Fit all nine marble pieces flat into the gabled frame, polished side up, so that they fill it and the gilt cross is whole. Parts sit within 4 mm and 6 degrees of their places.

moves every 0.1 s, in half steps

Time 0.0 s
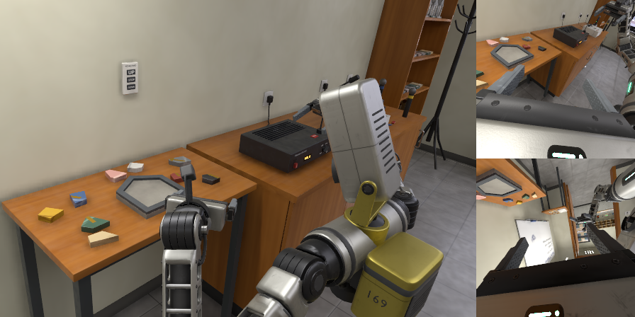C524 R567590529429539441565503424110e646626544 L497606428514527595599499486110e502655344

hold
R500498500 L500498500
R500490500e500490500 L500490500e500490500
R500480500e500480500 L500480500e500480500
R500470500e500470500 L500470500e502470499
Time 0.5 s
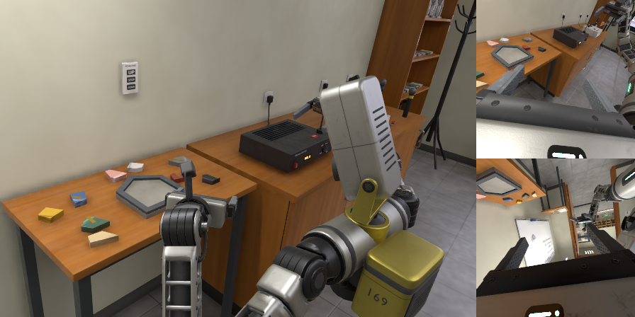C524 R567589529429539441565503424110e646624544 L497604428514527595599499486110e502653344

R500462500e500462500 L500462500e500462500
R500454500e498454501 L500454500e498454501
R500446500e496450500 L500448500e496448500
R500448500e496452500 L500448500e496450500
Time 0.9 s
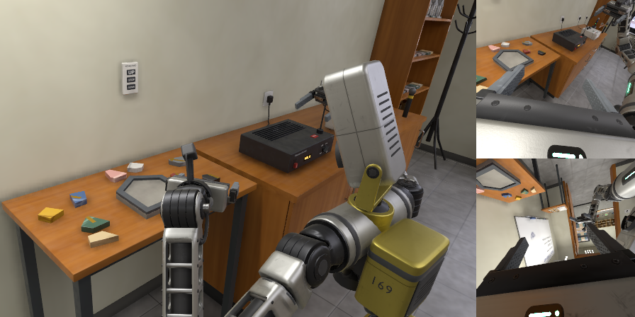C524 R567578529429539441565503424110e645615544 L497594428514527595599499486110e501643344

R500456500e498456501 L500454500e498456501
R500456500e500456500 L500456500e500456500
R500458500e502458499 L500460500e502460499
R500458500e500458500 L500460500e500460500
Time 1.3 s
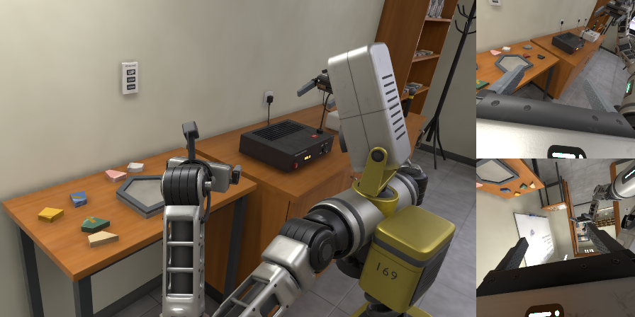C524 R567569529429539441565503424110e645605544 L497585428514527595599499486110e501633344

R500462500e500462500 L500460500e500460500
R500462500e502462499 L500460500e500460500
R500460500e500460500 L500460500e500460500
R500458500e500460500 L500460500e500460500
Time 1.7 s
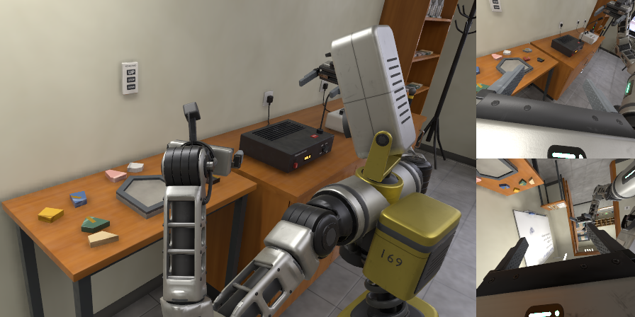C524 R567560529429539441565503424110e645597544 L497576428514527595599499486110e501625344

R500460500e500460500 L500462500e500462500
R500464500e502462499 L500462500e500464500
R500464500e502464499 L500464500e502464499
R500462500e500462500 L500460500e500460500
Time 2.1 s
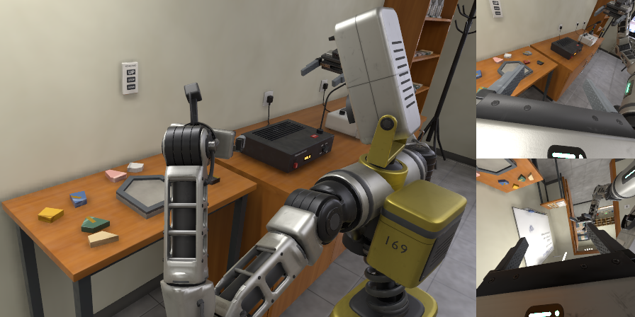C524 R567552529429539441565503424110e645588544 L497567428514527595599499486110e501616344

R500460500e500460500 L500460500e500460500
R500460500e500460500 L500460500e500460500
R500460500e500462500 L500462500e502462499
R500460500e500460500 L500460500e500462500
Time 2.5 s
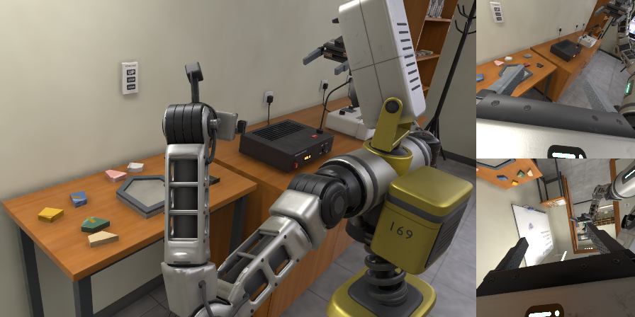C524 R567543529429539441565503424110e645580544 L497559428514527595599499486110e501608344

R500462500e500462500 L500462500e500462500
R500464500e502464499 L500464500e500464500
R500464500e502464499 L500464500e500464500
R500466500e502466499 L500466500e503466501
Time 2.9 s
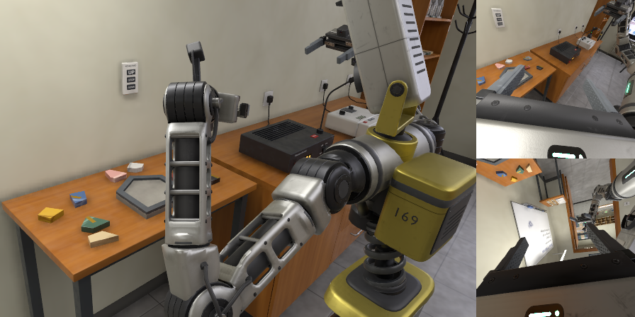C524 R567535529429539441565503424110e645572544 L497551428514527595599499486110e501600344

R500472500e506468499 L500472500e507470501
R500482500e508476498 L500482500e506480499
R500492500 L500492500e504490498
R500496500 Le500498500
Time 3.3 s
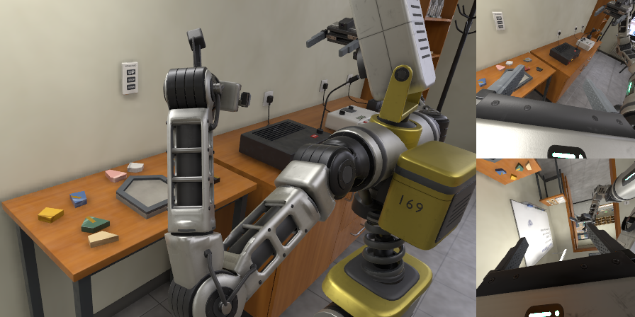C524 R567531529429539441565503424110e646567544 L497547428514527595599499486110e502595344

hold
hold
B501500500
B507500502
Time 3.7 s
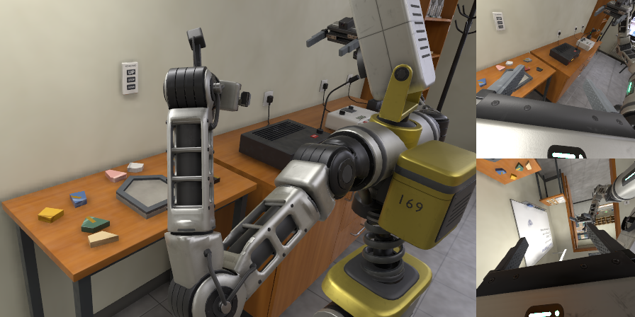C524 R567531529429539441565503424110e646567544 L497547428514527595599499486110e502595344

B517500505
B527500508
B537500511
B545501513
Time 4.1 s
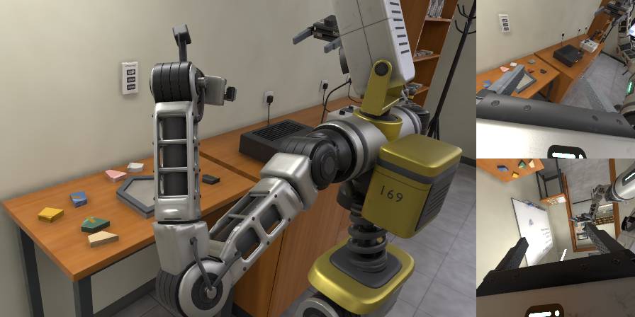C524 R558531536431539440567503426110e637567553 L490546433512527596599499488110e497595350

B552501515
B558501517
B564501519
B567501519
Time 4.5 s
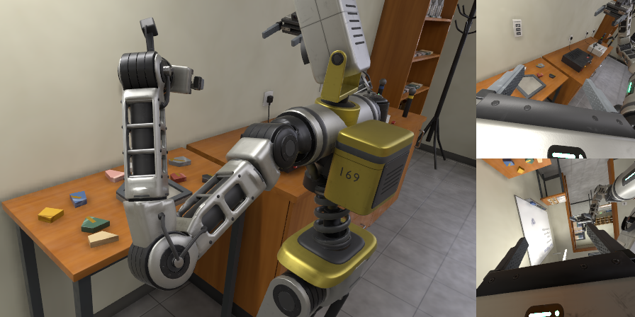C524 R536531551434539436570503429110e613567572 L473546446507527596600499493110e484595363

B569501520
B569501520
B569501520
B566501519
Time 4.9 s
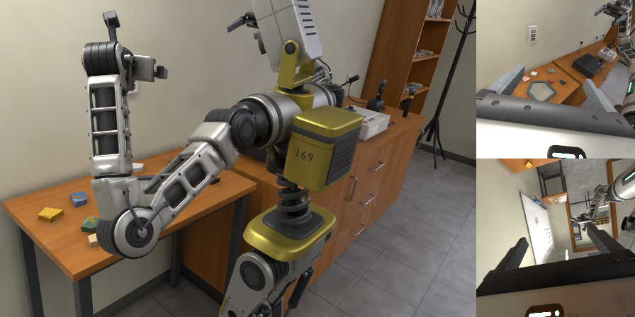C524 R504531571438539432575503434110e583567594 L448546461500527596600499500110e467595377

B562502518
B557501517
B551501515
B543500513
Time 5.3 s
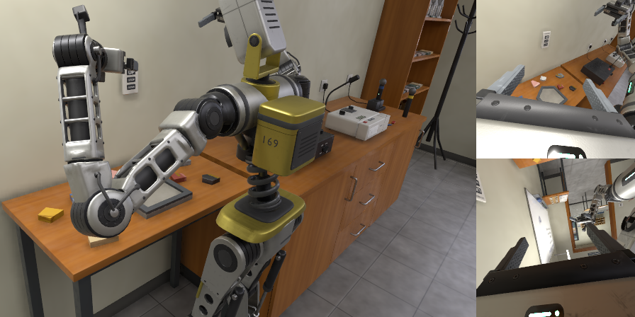C524 R480531583442539429578503438110e557567611 L429547471496527596600499505110e452595389

B534500510
B525500507
B515501505
B506500502
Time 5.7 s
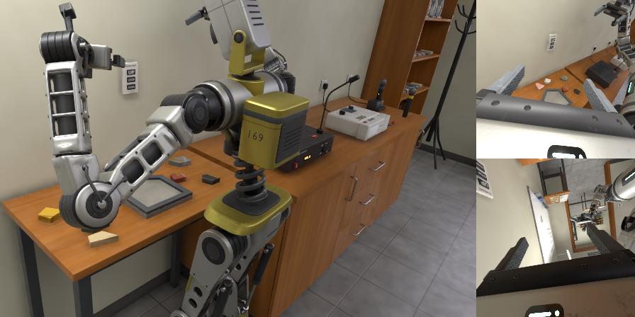C524 R470531588443539428579503439110e545567618 L422547475494527596600499507110e445595394

hold
hold
hold
hold
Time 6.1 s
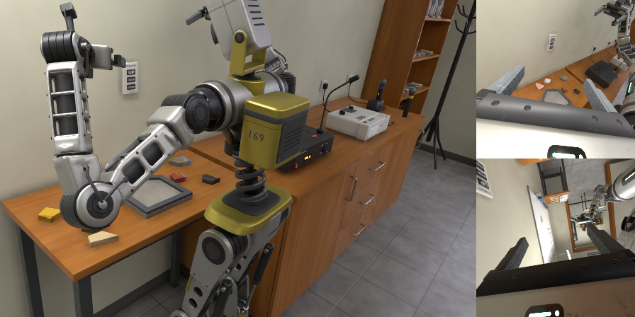C524 R471531587443539428579503439110e545567618 L422546475494527596600499507110e445595394

R492506502503500501500 L492504502499500503500
R485514505505500502462 L484512503497498504465
R463532511512500505500 L461528510494498510500
R443552516518498509500 L438544514490498516500
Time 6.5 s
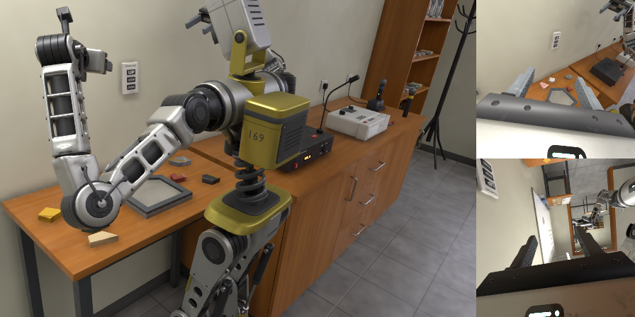C524 R467534589442541430579508440072e543567619 L418549476492529595600503507076e445595394

R429568519523496511500 L426560518485496520500
R426578521528496511500 L426572521482498522500
R429584519531496509500 L429578523479500521500
R433586517532494511500 L434584523476502523500
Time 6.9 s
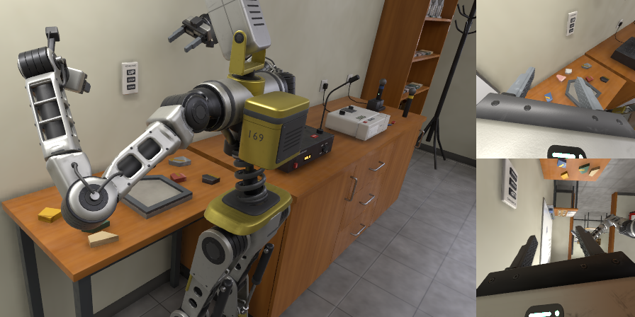C524 R450552593441551438580528447072e536572618 L401566481486541590598521506075e444594393

R435590514534490510500 L438588523474504524500e494474492
R439592512536488509500 L444592523474506524500e492470493
R444594509535488508500 L452592521471508523500
R450594507535486508500 L458592518471510523500
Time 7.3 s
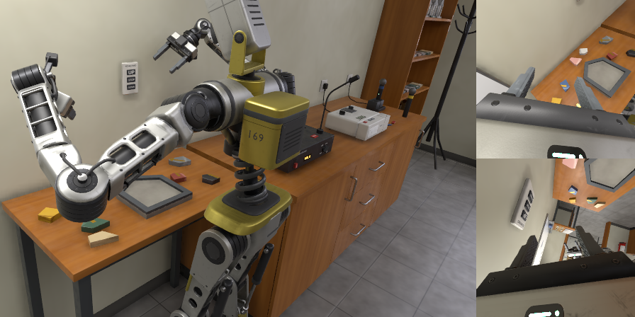C524 R437572595442562447582545464072e529577616 L390585485482556581593537494075e442588392

R456592506537484507500 L464590517471512523500
R462588503536482505500 L470588517470514521500
R465586501534482506500 L477582516470516521500
R469584500534480506500 L481580511471516518500
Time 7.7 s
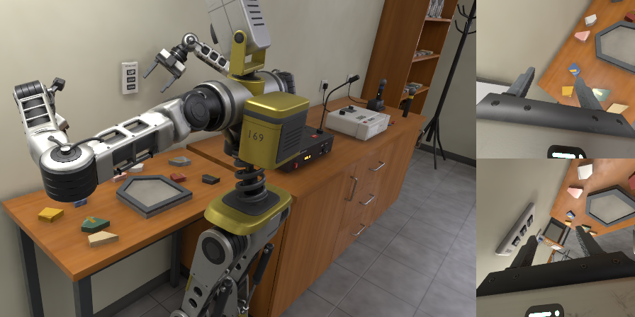C524 R429592596446572456583555488072e524582614 L384604489481569570584548475075e437579393

R472582498533478504500 L485578510471518518500
R476578496530478503500 L486574509471520518500
R478576495530476503500 L490570507473520518500
R480574496531476505500 L492568506473520518500e460432542
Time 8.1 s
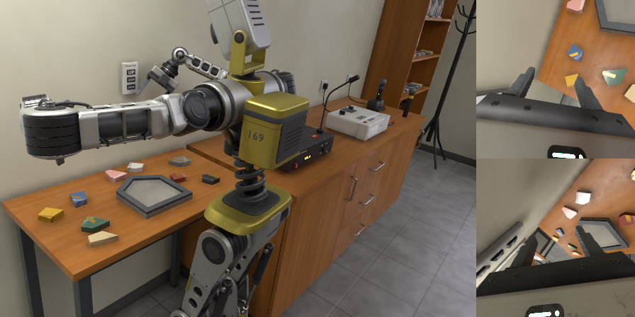C524 R424606595450579464581557513072e520586612 L381618491481579558574551456075e429563398

R483572493530476503500 L493566503473520518500
R487570491530474501500 L495564503474522515500
R487566491530474501500 L496560500474524515500
R489566492528474502500 L497558499474524515500
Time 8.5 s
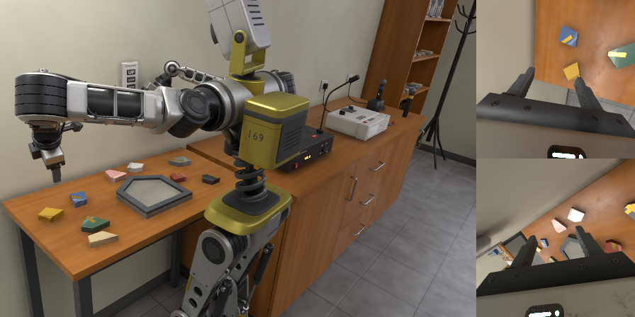C524 R420623593455585474573552544072e516590610 L380634491479588543557547432075e421552409

R490564489528472502500 L499554498474524515500
R492560488528470502500 L498552496474524515500
R492556488528470502500 L498548496473524513500
R494556487525472501500 L500548496475524512500
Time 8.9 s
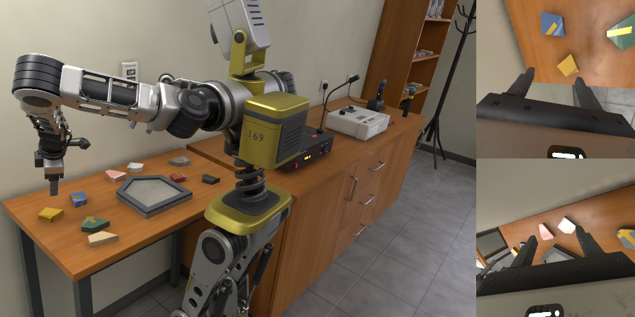C524 R419636591458589482560542568072e514593607 L380645491477593529538536415075e414548422

R496556487525470501500 L499546494475526512500
R495554485525470501500 L498544492475526512500
R495550485525470501500 L499540494475526512500
R497548484524470499500 L499538494475526512500
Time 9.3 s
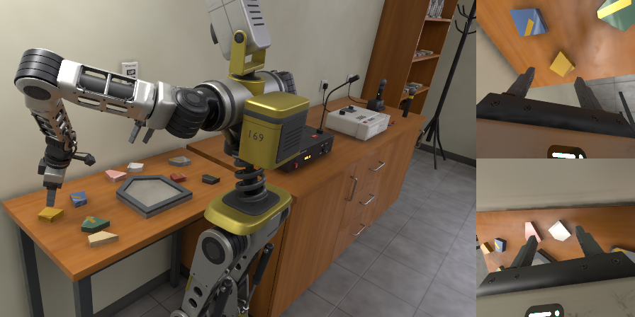C524 R418647587461591490542528586072e511595605 L380654489473595517518522404075e409548433

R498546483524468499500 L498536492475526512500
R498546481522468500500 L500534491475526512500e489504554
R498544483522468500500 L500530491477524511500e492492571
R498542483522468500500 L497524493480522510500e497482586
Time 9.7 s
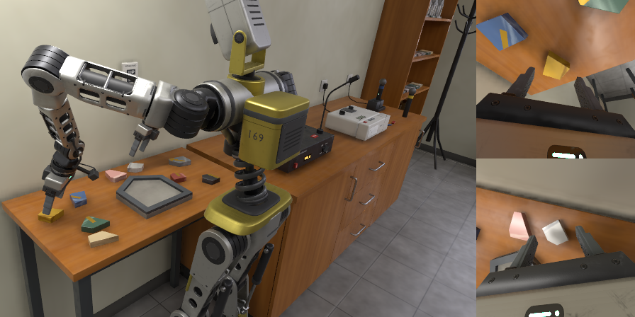C524 R417657584463593497520512597072e508598602 L379662487467594505498505400075e407548446

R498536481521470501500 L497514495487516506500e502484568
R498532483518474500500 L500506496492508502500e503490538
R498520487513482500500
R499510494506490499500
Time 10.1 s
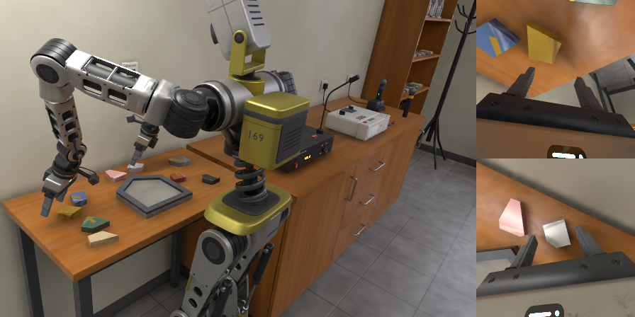C524 R417663581462593501504501600072e506599600 L379663487466594502493500400075e407546456

hold
hold
R500500500
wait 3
L506498490e498504479
L516494474500500500489e499506447
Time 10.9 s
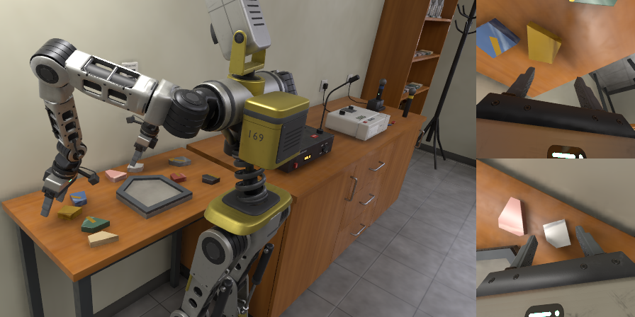C524 R417663580463593501502500600072e506599600 L380663486466594502493500400075e407546454

L531484445e506506402
L545476423e517496385
L553472412e531488380
L554472409e542484389
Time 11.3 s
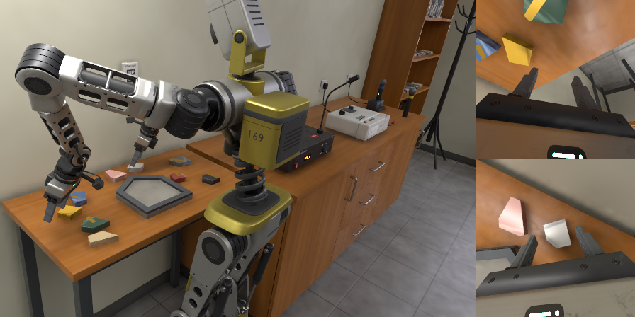C524 R417663580463593501502500600072e506599599 L388658471466594503493500400064e411546431

L556472409e552482397
L557474408e559476411
L557478408e560464431
L558480409
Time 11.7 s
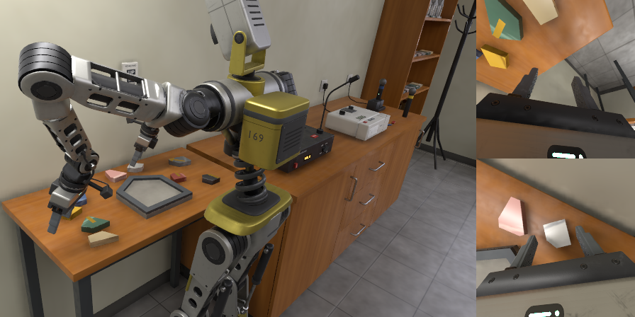C524 R417663580463593501502500600072e506599600 L401652452466594503492501400064e423540412

L554486418497498499500e553464459
L545494433e546480462
L528500462e531496472
L512504492e511510481
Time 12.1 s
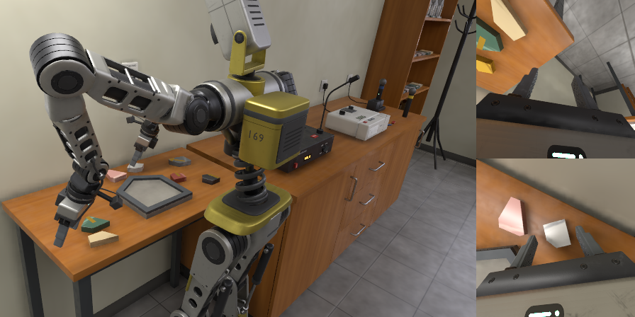C524 R417663580463593501502500600072e506599600 L410651439466594503493500400064e433536404

L497514526
L488522553
L481526567
R500500500 L477522571
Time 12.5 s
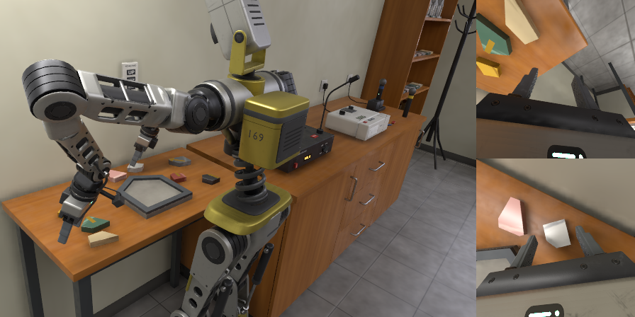C524 R417663580463593501502500600072e506599599 L408655449466594502493499400064e430548401

L477518571
L476514565500498500500e535672467
L478514560
L478514564
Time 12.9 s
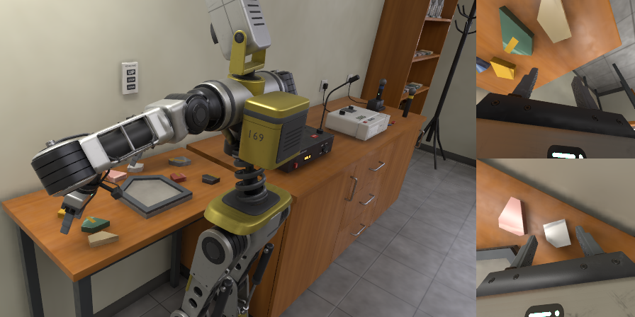C524 R417663580463593501502500600072e506599600 L403658463466594501494499400064e435582395

L474516575500500500500e503626552
L468518594e486616580
L463518602e480602596
L465516602e479580599
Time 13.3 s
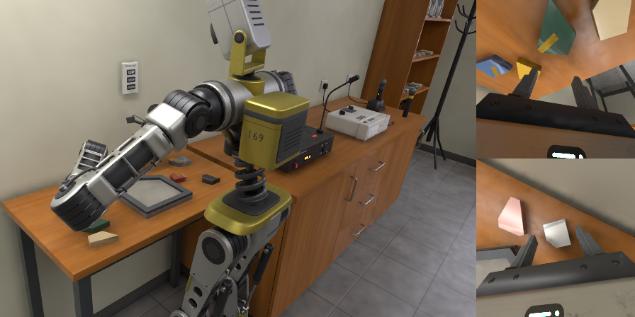C524 R417663580463593501502500600072e506599600 L396662481467594501494499400064e433608411

L473510578e485550579
L483506548
L493504521
hold
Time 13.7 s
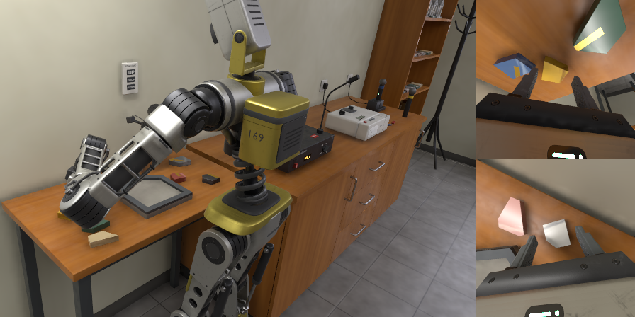C524 R417663580463593501502500600072e506599600 L392663493467594501494499400064e431615423

hold
L500500500
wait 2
L497504499
L497510499
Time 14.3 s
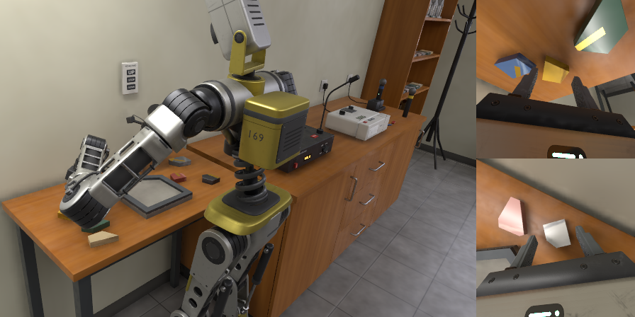C524 R417663580463593501502500600072e506599600 L392664493466594502494499400064e431615423

L499516498
L500520500
L500522500
L500518500
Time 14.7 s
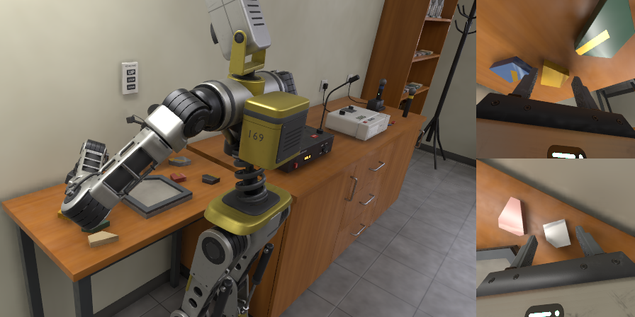C524 R417663580463593501502500600072e506599600 L392668493466594501494499400064e431616423

L500512500
L500506500
hold
hold
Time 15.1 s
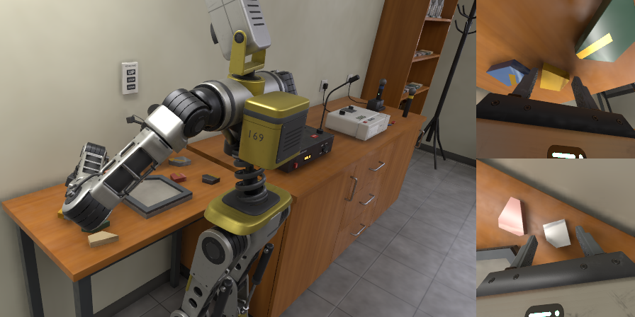C524 R417663580463593501502500600072e506599600 L392669493466594501494499400064e432616423

L500500500500500500460
L500500500500500500460
L500500500500500500460
L500500500500500500490
L500498500502500499490
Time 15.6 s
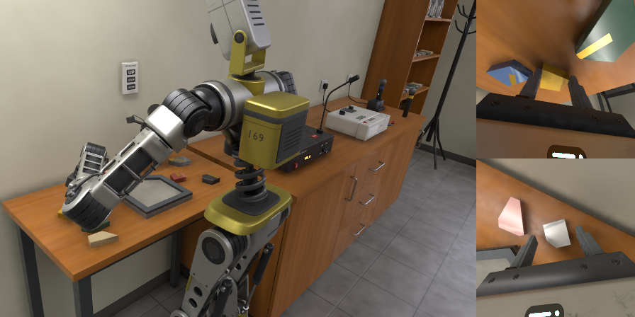C524 R417663580463593501502500600072e506599600 L392669493466594501494499400050e432616423

L500492500502500499490
L500482500
L500470500
L500464500
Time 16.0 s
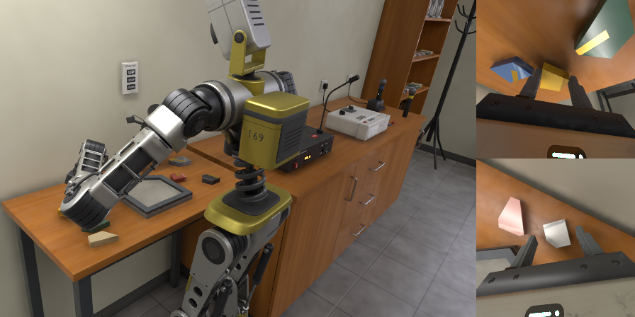C524 R417663580463593501502500600072e506599600 L392667493467594502494500400050e431615423

L500466500
L500476500
L500488500
hold
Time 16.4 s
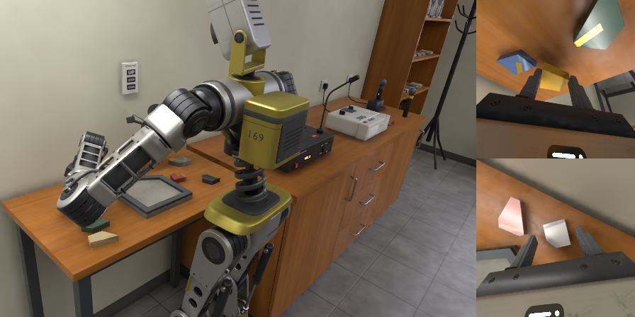C524 R417663580463593501502500600072e506599600 L392661493467594502494500400050e430613422

hold
L501496502498494501500
L505490502500484500500
L512484505500472500500e494506519
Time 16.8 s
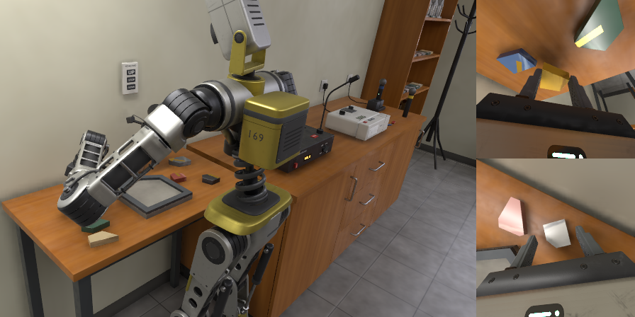C524 R417663580463593501502500600072e506599600 L392660493467594500499500400050e430614424

L520482508500464500500e483496524
L526484512500462500500e478492528
L528488511500460500500e478490528
L528494513500460500500e479492530
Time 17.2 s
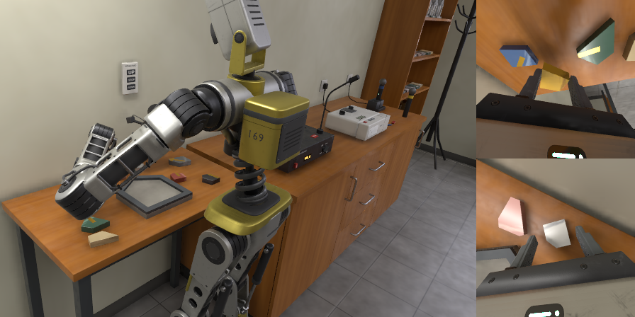C524 R417663580463593501502500600072e506599600 L396657495468594492523500403050e426613429

L528498513500460500500e480492532
L528500513501460502500e482492531
L528498513501460502500e484492530
L528498513500460500500e484490532
